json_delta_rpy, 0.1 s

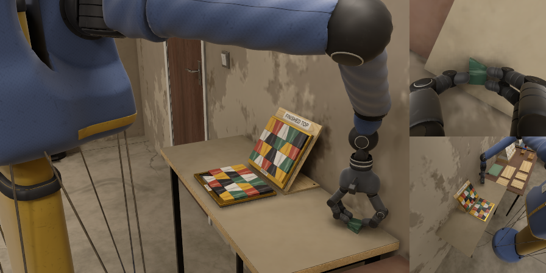R 588 -622 16, 1 0 -100, -21 98 0, 30, tips 0 -27 159, 15 26 160, -15 25 160. Base. Camera -412 -1162 669, 60 73 -33, 76 -64 -4

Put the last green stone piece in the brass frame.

{"arm": {"position": {"x": 0.2, "y": -0.1, "z": -0.7}, "grip": 0.10}}
